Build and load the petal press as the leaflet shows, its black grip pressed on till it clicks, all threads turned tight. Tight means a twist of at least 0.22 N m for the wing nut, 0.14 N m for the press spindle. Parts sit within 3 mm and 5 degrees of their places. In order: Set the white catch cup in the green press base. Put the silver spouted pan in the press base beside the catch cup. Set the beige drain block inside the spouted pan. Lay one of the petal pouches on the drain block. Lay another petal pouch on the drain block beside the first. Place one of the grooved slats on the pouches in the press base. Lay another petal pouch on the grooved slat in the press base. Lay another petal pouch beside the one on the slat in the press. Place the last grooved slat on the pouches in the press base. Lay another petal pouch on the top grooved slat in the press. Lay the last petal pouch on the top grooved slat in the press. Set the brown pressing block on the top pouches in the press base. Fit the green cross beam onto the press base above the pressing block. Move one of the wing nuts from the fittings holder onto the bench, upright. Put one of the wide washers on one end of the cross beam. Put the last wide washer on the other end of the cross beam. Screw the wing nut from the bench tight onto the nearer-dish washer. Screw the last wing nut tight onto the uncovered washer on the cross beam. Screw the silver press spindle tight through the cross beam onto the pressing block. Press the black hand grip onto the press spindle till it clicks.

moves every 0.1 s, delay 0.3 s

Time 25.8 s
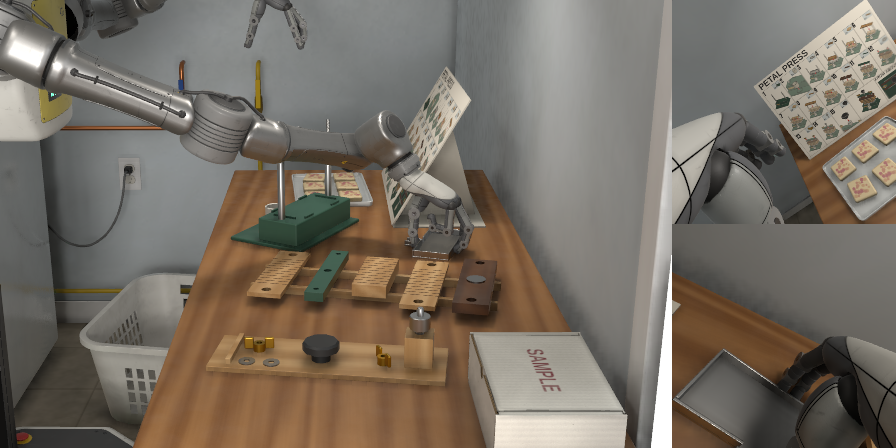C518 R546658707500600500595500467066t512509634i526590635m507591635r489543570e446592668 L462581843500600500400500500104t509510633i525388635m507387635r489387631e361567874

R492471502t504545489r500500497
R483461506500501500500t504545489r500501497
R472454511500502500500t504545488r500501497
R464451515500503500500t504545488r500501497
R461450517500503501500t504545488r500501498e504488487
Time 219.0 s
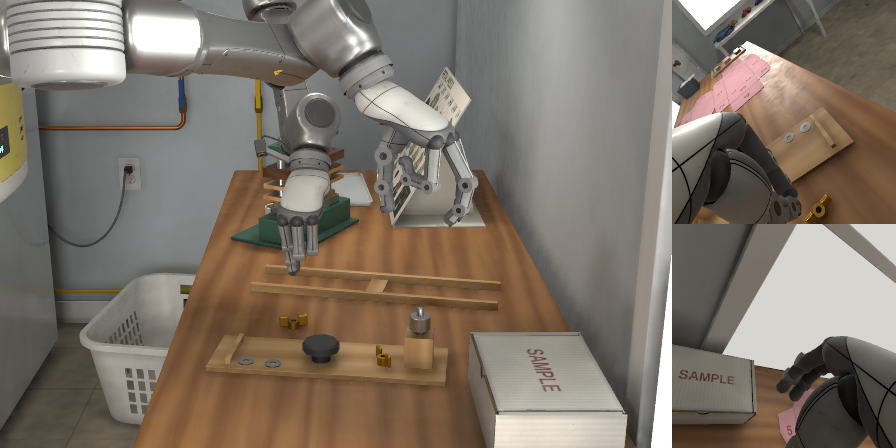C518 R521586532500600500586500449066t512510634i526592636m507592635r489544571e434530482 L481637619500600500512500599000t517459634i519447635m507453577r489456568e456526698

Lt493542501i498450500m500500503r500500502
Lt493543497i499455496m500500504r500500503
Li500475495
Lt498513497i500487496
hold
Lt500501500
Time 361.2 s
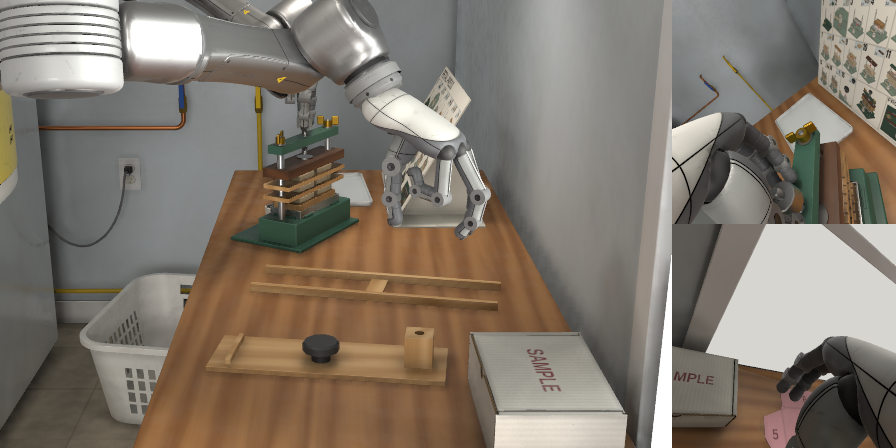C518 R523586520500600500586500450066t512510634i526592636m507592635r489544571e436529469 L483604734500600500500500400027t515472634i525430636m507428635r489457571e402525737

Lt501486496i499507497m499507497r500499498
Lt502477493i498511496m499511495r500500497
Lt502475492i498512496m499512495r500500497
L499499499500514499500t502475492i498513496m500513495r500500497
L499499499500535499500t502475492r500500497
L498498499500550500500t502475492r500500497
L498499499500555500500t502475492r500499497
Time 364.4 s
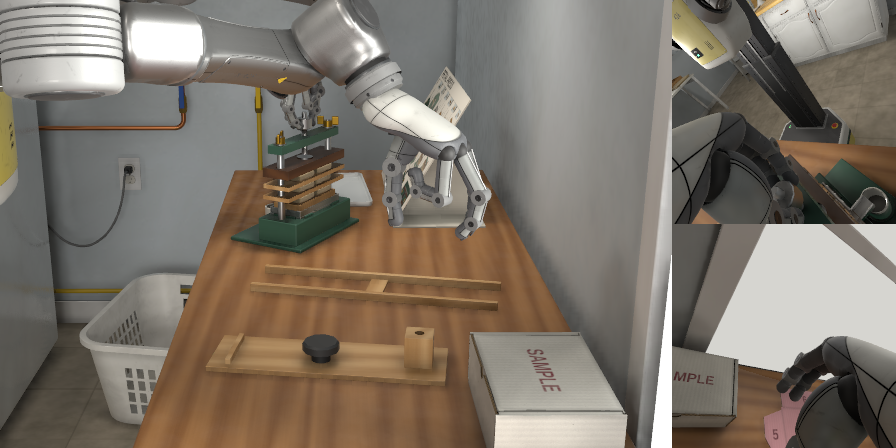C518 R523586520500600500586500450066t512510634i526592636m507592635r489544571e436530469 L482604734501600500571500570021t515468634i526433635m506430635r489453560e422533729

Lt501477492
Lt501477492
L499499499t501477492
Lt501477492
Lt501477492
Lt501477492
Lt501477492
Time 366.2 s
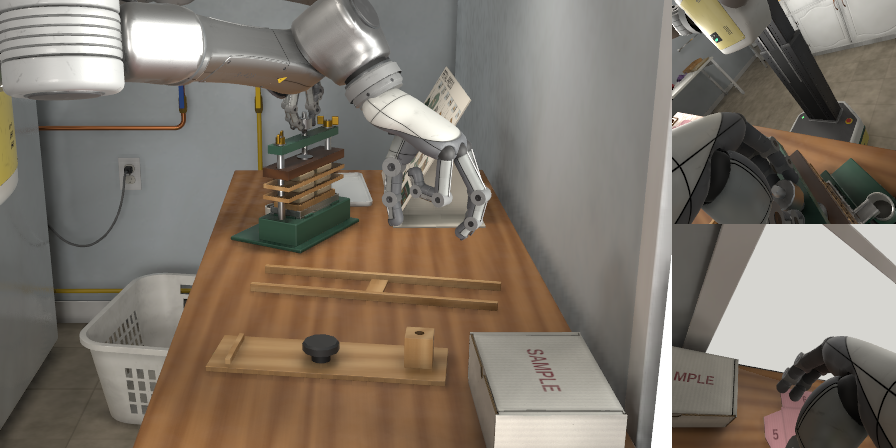C518 R523587520500600500587500450066t512510634i526592636m507592635r489544571e436530469 L482604734500600501545499589025t515470634i527430636m506428636r489453560e417532732

L499498498499438499500t499506500i499490499m500493499r500501505
L499498498499441499500m500496500r500501506
L498499499500445499500i500498500r500501506
L498498498500451498500m500501500r500501505
L498498497500457498500r500502504
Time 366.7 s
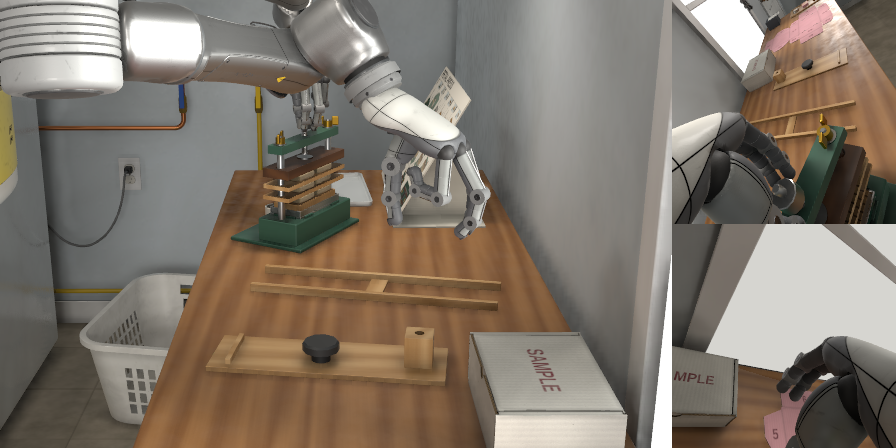C518 R523586520500600500586500450066t512510634i526592636m507592635r489544571e436530469 L482604734498600501443498582040t514476634i525420635m506421635r489454565e390526741

L499498497500462498500
L500499497501463498500
L500499497501462499500
L500498497500462498500
L499498497500460498500
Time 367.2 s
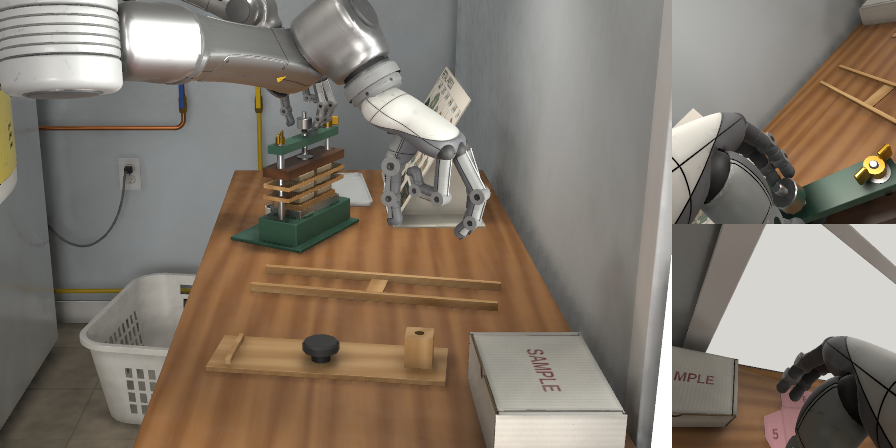C518 R523586520500600500586500450066t512510634i526592636m507592635r489544571e437530469 L482604734498600500404498527039t514477634i525421635m506422635r489457571e376525743

L499499498500453499500
L500499498500444500500e531499497
L501499499501439500500
L502498499502439500500
L500500499501438500500e560497485
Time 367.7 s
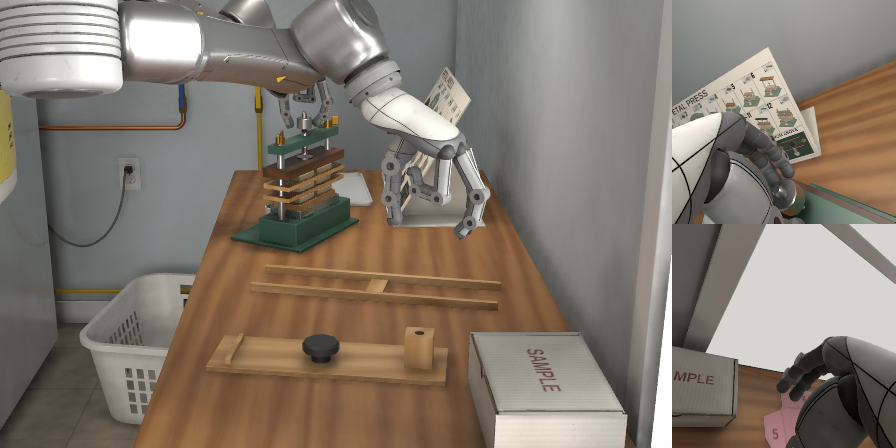C518 R523586520500600500586500450066t512510634i526592636m507592635r489544571e437530469 L482604733499600499417499445039t514477634i525421635m506422635r489457571e378526743

L499499499501442501500
L498497499501463501500
L498498498501485502500
L497499499
hold
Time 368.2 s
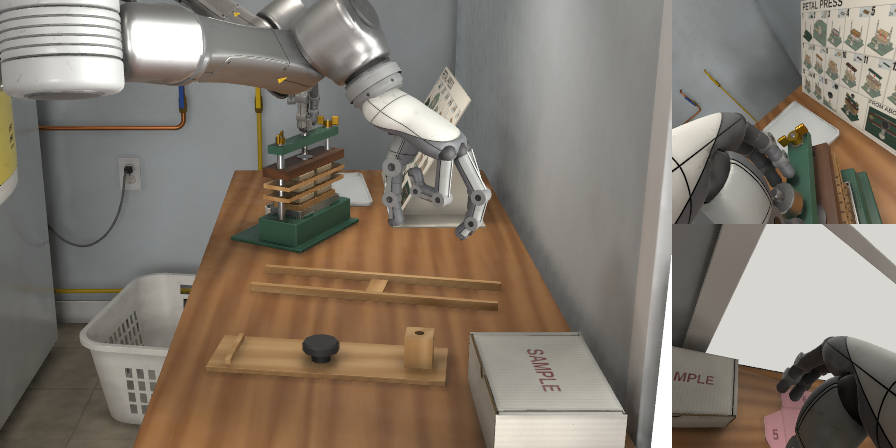C518 R523587520500600500586500450066t512510634i526592636m507592635r489544571e436530469 L483604734501600500497500400039t514477634i525422635m506422635r489457571e401525738

hold
hold
Lt500497500i500503500m500503500
Lt501496500i500504500m500505500
Lt501496500i500504500
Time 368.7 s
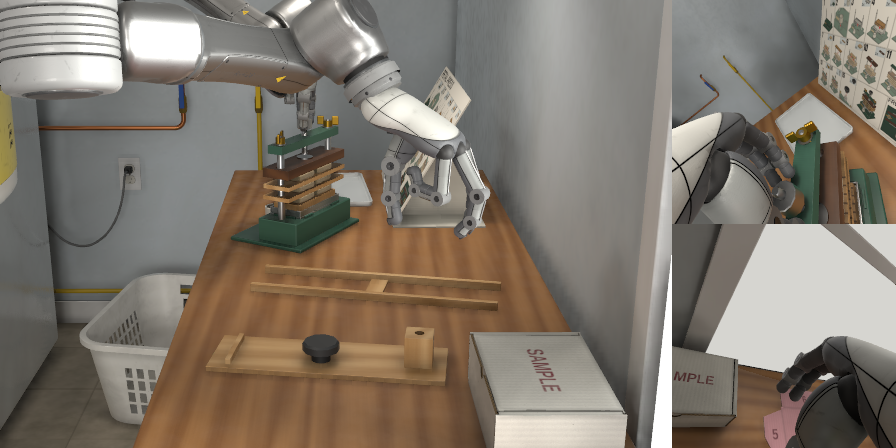C518 R523586520500600500586500450066t512510634i526592636m507592635r489544571e436530469 L483604733500600500500500400039t514477634i525422635m506422635r489457571e402525737

Lt501496500i500504500m500505500
Li500504500m500505500
Lt500497500i500504500m500505500
Lt501497500i500505500m501500500
Lt500501500i500505500
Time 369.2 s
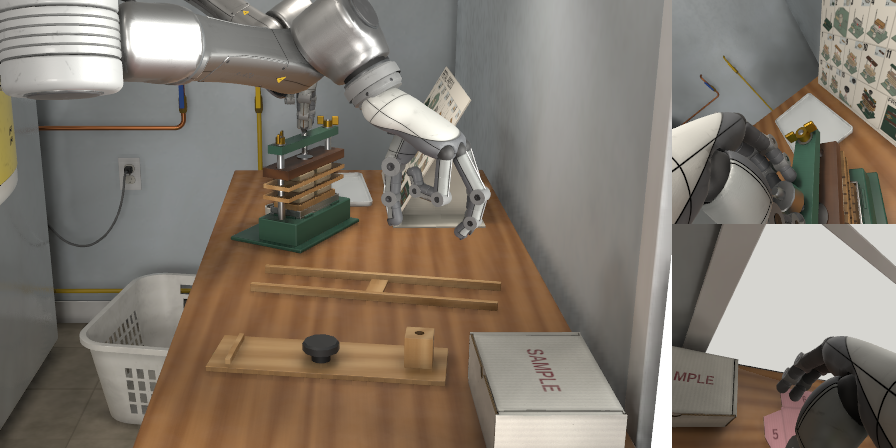C518 R523586520500600500586500450066t512510634i526592636m507592635r489544571e436530469 L483604733500600500500500400027t515472634i525428635m506429635r489457571e402525737

Li500505500
Lt501491498i499503499m499506498r500500499
Lt501484496i499506497m499509497r500500497
Lt501486497i499505498m500507498
L499499499500512500500t501485496i499507498m500508497r500500497
L499499499500533500500t501483496i499508498m500509497r500500497
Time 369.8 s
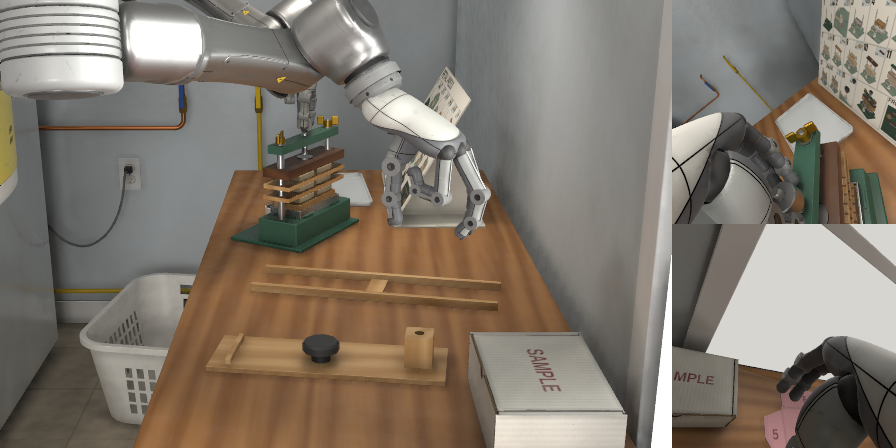C518 R523586520500600500586500450066t512510634i526592636m507592635r489544571e436530469 L483604734500600500500500400024t515471634i526432636m507430635r489457570e402525737

L498499499500549500500t501483496r500500497
L498499499499555499500t501480494i499508497m499510496r500500497
L498499499499556499500t501478493i498509497m499511496r500499497
L498499499499556499500t502476492i498511496m499512495r500499497
L498499499500554499500t502476492
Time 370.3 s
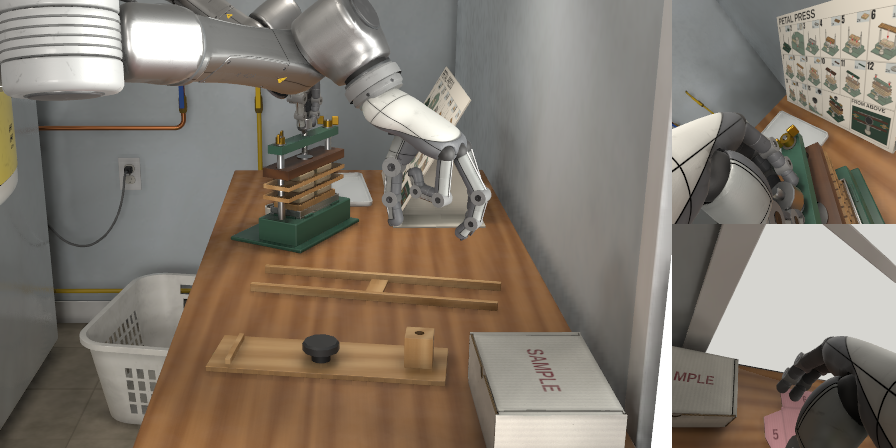C518 R523586520500600500586500450066t512510634i526592636m507592635r489544571e436530469 L483604733499600501462500407022t515470634i526433635m507430635r489457566e392525740

L498499500500548499500t501476492m500512495r500499498
L498499500499544500500t501476492
L498499501499541500500t501476492r500498499
L498499501499539499500t501477492
L498499501500537499500t501477492
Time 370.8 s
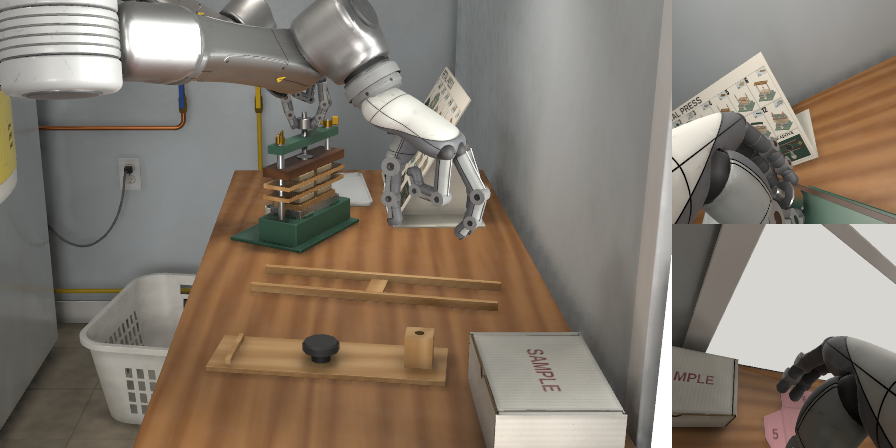C518 R523586520500600500586500450066t512510634i526592636m507592635r489544571e437530469 L482604733499600501401499483021t515469634i526433635m506430635r489455561e373526743

L499499501500538500500t501477492e525496497
L499499501500540501500t500477492m500513495
L499499501499543501500t500478492
L500499501499549501500t500478493
L500499501499554501500t500478492e556507488
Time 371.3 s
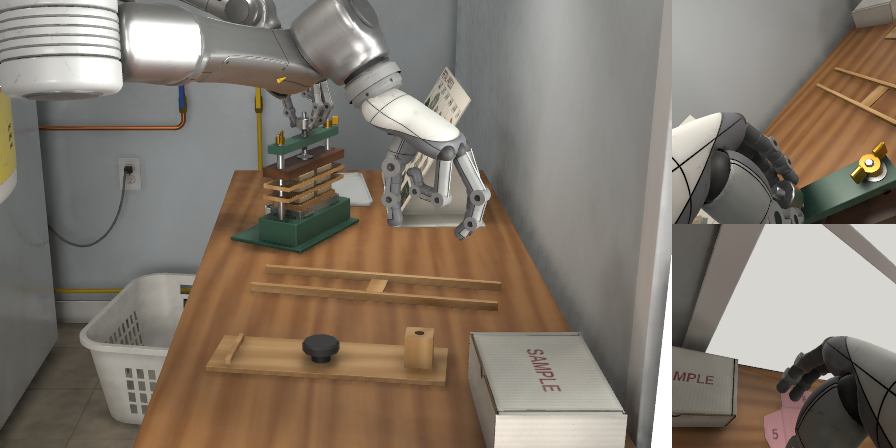C518 R523586520500600500586500450066t512510634i526592636m507592635r489544571e437530469 L482604733500600501413499549021t515468634i526432635m506430635r489453560e380524742

L500499500499556501500t500478492
L500499500500556501500t500478492
L500499500500556501500t500478492e558515479
L500499500500556501500t500478492
L500499500500556501500t500478492e549511475
